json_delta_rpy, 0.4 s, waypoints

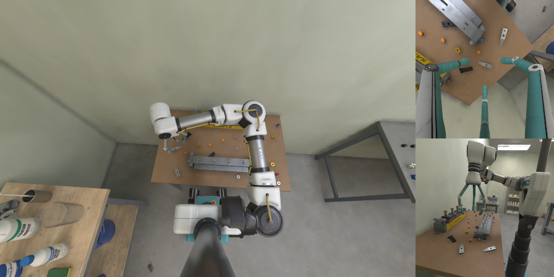R 394 194 224, 0 0 -100, -15 99 0, 86, tips 0 -48 200, 43 25 200, -43 25 200. Base. Camera 58 -1 1030, 41 1 -91, 2 -100 0

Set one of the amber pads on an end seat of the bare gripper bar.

{"arm": {"position": {"x": 2.4, "y": -10.1, "z": -55.3}, "rotation": {"roll": 0.2, "pitch": 0.2, "yaw": 4.2}, "grip": 0.28, "thumb": {"thumb_x": 0.0, "thumb_y": 20.1, "thumb_z": 0.0}, "index": {"index_x": -17.4, "index_y": -9.9, "index_z": 0.0}, "middle": {"middle_x": 17.4, "middle_y": -9.9, "middle_z": 0.0}}}
